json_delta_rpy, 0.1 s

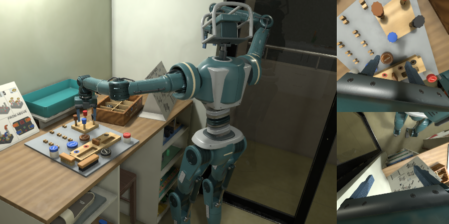R 329 -172 472, 0 1 -100, -34 94 1, 110. L 354 592 124, 0 0 -100, -30 -95 0, 69. Base. Camera -1042 1043 869, 74 -51 -43, -54 -84 7

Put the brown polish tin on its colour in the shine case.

{"left": {"position": {"x": -7.6, "y": 7.4, "z": -10.4}, "rotation": {"roll": 0.0, "pitch": 0.0, "yaw": 0.2}}}
